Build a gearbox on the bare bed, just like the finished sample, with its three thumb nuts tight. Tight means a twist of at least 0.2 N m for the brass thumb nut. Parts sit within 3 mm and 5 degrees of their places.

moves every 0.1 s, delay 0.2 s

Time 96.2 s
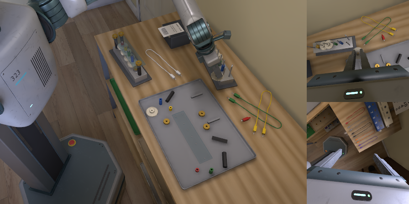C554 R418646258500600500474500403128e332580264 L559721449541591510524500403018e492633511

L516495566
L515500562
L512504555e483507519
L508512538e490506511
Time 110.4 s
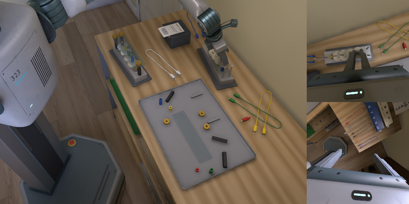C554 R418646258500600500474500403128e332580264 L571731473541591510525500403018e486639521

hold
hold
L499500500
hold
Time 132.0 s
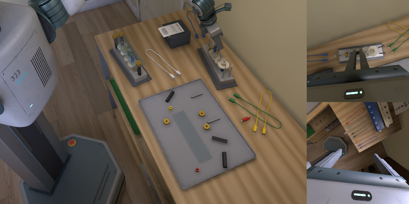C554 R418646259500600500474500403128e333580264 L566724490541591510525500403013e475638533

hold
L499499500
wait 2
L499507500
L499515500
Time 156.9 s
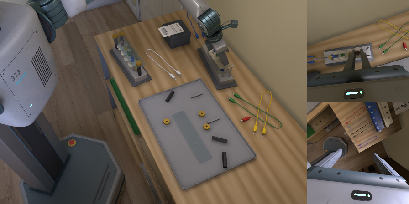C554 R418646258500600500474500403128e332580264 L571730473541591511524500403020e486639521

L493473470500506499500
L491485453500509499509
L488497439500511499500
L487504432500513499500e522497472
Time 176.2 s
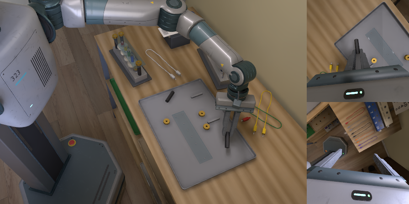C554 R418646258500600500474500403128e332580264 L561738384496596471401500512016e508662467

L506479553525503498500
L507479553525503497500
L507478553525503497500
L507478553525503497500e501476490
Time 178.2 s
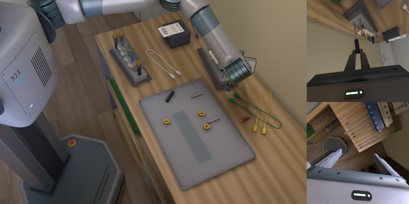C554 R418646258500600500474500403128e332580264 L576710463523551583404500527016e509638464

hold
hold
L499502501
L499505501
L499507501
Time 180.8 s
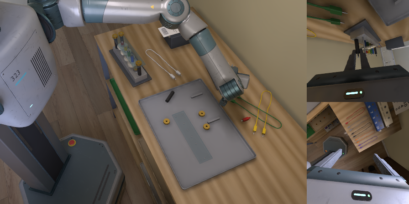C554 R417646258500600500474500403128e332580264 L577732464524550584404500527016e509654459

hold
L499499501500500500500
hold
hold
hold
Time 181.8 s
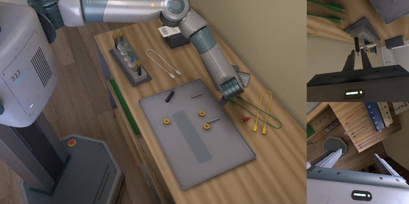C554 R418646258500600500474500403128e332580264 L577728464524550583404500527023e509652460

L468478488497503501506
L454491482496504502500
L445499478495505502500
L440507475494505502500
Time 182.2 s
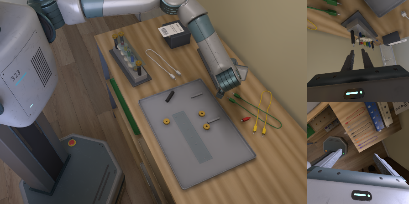C554 R417646258500600500474500403128e332580264 L570719461526552581405500530029e509643465

L438513474493505502500
L438519474493505502500
L439524475494505503500
L439527475494505503500e502506492
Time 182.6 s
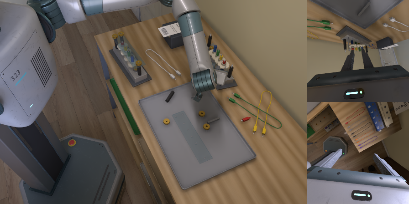C554 R417646258500600500474500403128e332580264 L551721454530558576407501536029e508639472

L440528475494505503500e503502486
L439528475494505503500e504505482
L439528475494504504500
L441527476494504504500
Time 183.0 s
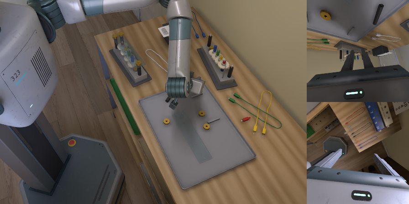C554 R418646258500600500474500403128e332580264 L532729446533563570409501543029e508641471

L445527478494504503500
L454522482495504503500
L464516486
L477510492498502502500
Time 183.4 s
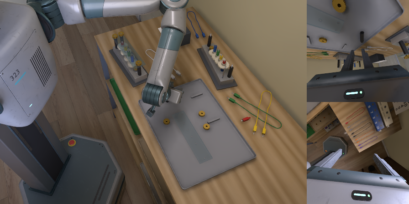C554 R418646258500600500474500403128e332579264 L513738439535569564412500547029e509646466

L488505496
hold
hold
hold
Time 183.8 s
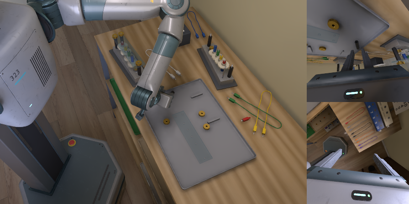C554 R418646258500600500474500403128e332579264 L506741436535571562413500549029e509650463

L499508501
L500516501
L500523501
L500524502
L499521502
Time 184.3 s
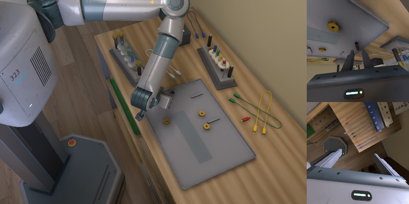C554 R417646258500600500474500403128e332579264 L506743436534571562413499549029e509652462

L499516501
L499510501
hold
hold
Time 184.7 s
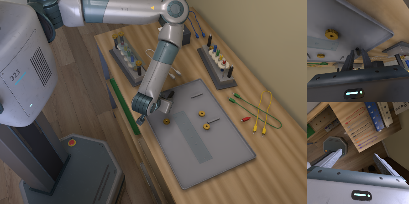C554 R418646258500600500474500403128e332579264 L506750436534571562413499549029e509657461

L499500501500500499471
hold
hold
hold
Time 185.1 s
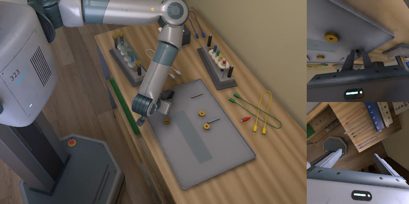C554 R417646258500600500474500403128e332579264 L506752436535571562413500549029e509658461

hold
hold
L500500501
hold
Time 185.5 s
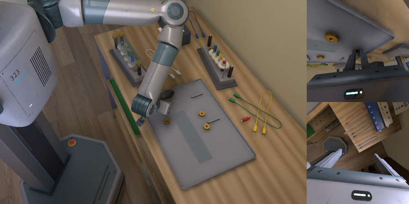C554 R418646258500600500474500403128e332579264 L506752436535570562413500549016e509658461

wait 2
L500489501
L500479501499499500500
L502471502497497501500
L504470504495493502500
L507476506492488503500
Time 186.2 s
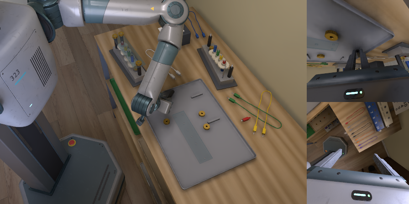C554 R418646258500600500474500403128e332579264 L506749436535571562413500549016e509656461

L509483508490484503500
L512487509488481503500
L513489508487480503500
L514489508486479503500
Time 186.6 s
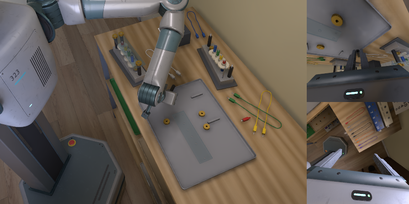C554 R417646258500600500474500403128e332579264 L508741437526576560408501539016e508650470

Re502499500 L514489508486479502500e489489537
L514489508486480501500
L514489508486480500500
L515489507485480499500
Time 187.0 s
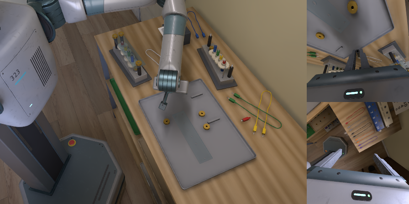C554 R418646258500600500474500403128e332579264 L513738439510585552401501517016e506646482

L516488507485479498500
L516488507486479498500
L516488507486479497500
L517488506486479496500
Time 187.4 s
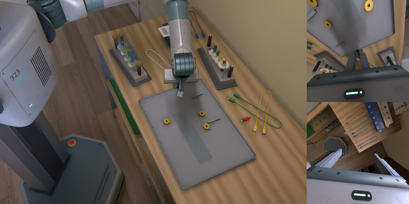C554 R418646258500600500474500403128e332579264 L518734441499592538400501494016e502644494

L518488506486479495500
L518488506487480495500
L518488507487480494500
L518488507488479493500
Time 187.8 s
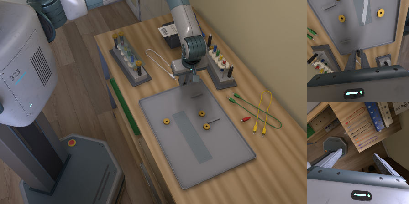C554 R418646258500600500474500403128e332579264 L523731443494597523405501470016e497643504

L519487507488479492500
L520487507488479491500
L520487507488479491500
L520487508489479490500e482498522
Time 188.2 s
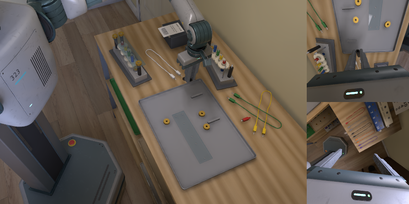C554 R418646258500600500474500403128e332579264 L530727445497600507414501449016e492644513

L521486508490480490500
L521486508491480489500
L521486508491479489500
L521486509492479488500
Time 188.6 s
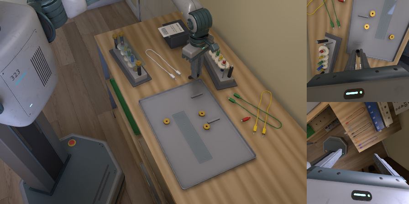C554 R418646258500600500474500403128e332579264 L537723447507600495429501430016e486643521

L521486509492479488500
L522486510493480487500
L522485510494480487500
L522485511495479486500
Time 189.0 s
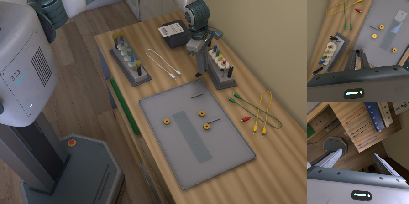C554 R418646258500600500474500403128e332579264 L544719449521597488447501415016e481643526

L521485511496479486500
L521486511497479486500
L521487512497479486500e499500501
L522488513498479485500e502500498
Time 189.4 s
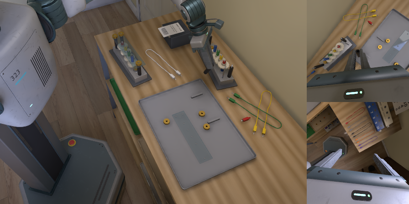C554 R418646258500600500474500403128e333579264 L551714452538592489469501405016e478644530

L521489513499479485500
L521490513500480485500
L520491513501480486500
L519492513501480486500
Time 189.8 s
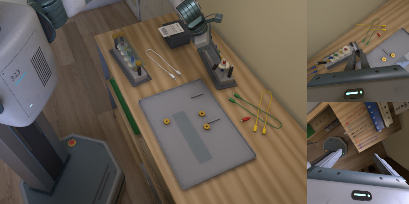C554 R418646259500600500474500403128e333579264 L559711456553584497492501400016e478644530

L517493512501481487500
L514500511501485489500
L510507508501489492500
L505508505
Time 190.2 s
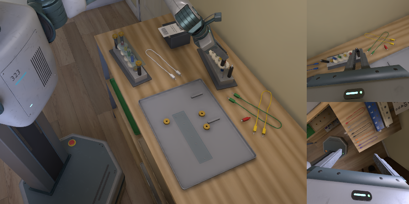C554 R418646258500600500474500403128e333579264 L566708460565575510515501401016e481646527

hold
hold
hold
hold
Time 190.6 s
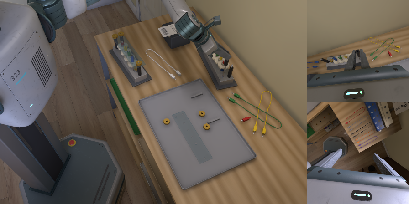C554 R418646258500600500474500403128e332579264 L568710461569571517524500403016e483649524

hold
hold
L499499499
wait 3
L500502500
L500505500
L500507500
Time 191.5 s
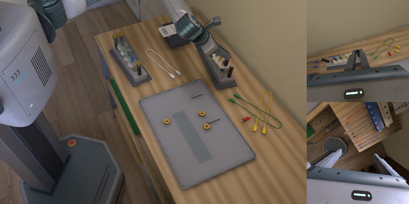C554 R418646258500600500474500403128e332579264 L568711461569571517524500403016e483649524

L499507501
L499506501
L499505501
hold
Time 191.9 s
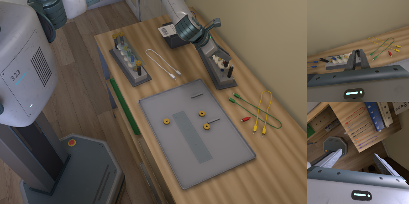C554 R418646258500600500474500403128e332579264 L569713461569571517524500403016e484650524

hold
L499500500
hold
hold
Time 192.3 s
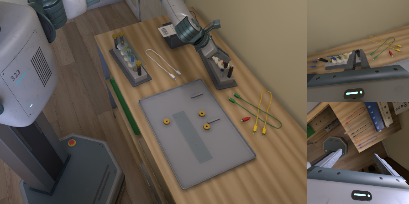C554 R418646258500600500474500403128e332579264 L569714461569571517524500403016e484650524

L499507500e503502496
L499516500e504504495
L499526500
L499531501
L499533501
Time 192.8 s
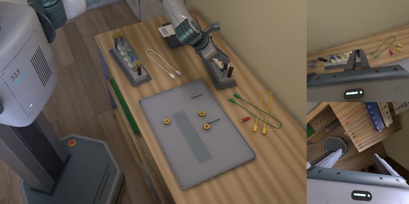C554 R418646258500600500474500403128e332579264 L569717461569571517524500403016e484651523

L499532501
L499526501
L499519500
L499511500
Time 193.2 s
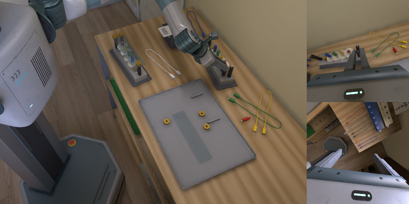C554 R418646258500600500474500403128e333580264 L569728461568571517524500403016e485655522

hold
hold
hold
L499500500500499500510
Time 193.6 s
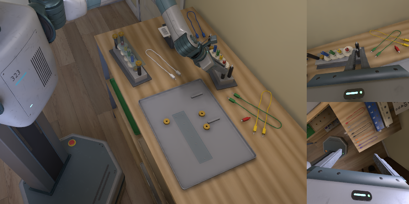C554 R418646258500600500474500403128e332580264 L569732461569571517524500403016e485658522

L499500500500499500507
hold
L499499501500500500500
hold
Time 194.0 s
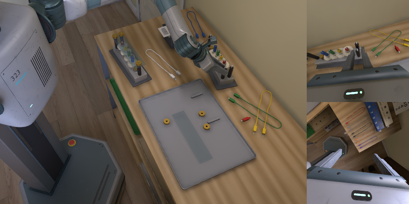C554 R418646258500600500474500403128e333580264 L569732461569571518525500403026e485658521

hold
hold
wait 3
L499488500
L499476500e500486502
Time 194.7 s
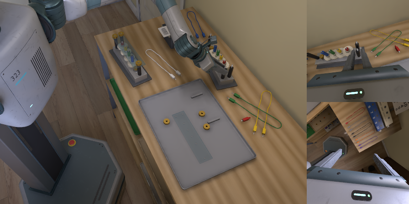C554 R418646258500600500474500403128e332580264 L569732461569571518525500403023e485658521

L498464497500502501500
L496460493500504502500
L493470485499508504500
L489483477499512507500
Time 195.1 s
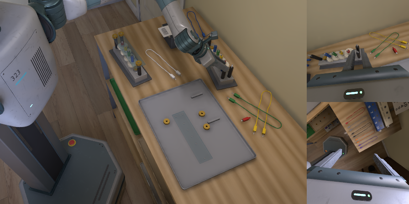C554 R418646258500600500474500403128e332579264 L568725461568571517524500403023e485655522

L485496468499516509500
L482503463499519511540
L481508460499521512540e506493494
L480510459499522512525e508492491
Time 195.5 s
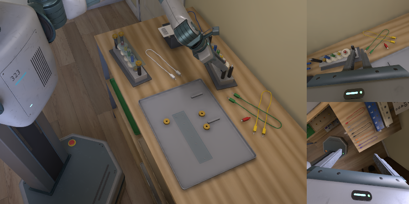C554 R418646258500600500474500403128e333579264 L565720453564576508510501401027e484651523

L479512459500522512500
L478513459500522512500
L478515459501522512500
L478515460502522512500
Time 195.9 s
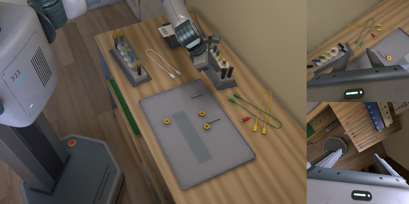C554 R418646258500600500474500403128e333580264 L558723440554584493486501401068e486649521

L478515460503522512500
L478515461504522512500
L478515461505522512500e521497470
L478515462505522511500
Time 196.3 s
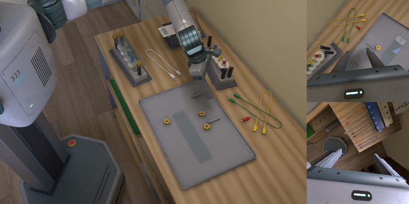C554 R418646258500600500474500403128e333580264 L551728427539591485462501407068e491649515

L478514463506521511500
L478514463506521510500
L478514463507522510500
L478514464508522509500
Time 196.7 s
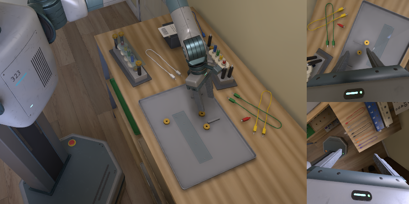C554 R418646258500600500474500403128e332580264 L543733415524596484441501419068e497648505

L478514465509522509500
L479514465509522508500
L480513466509521508500e517502450
L481512468509520507500
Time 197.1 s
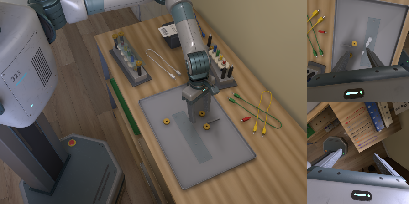C554 R418646258500600500474500403128e332580264 L536738403510599489423501437068e503649491

L484509473508517505500
L487508480506513504500
L492504488
L496502495
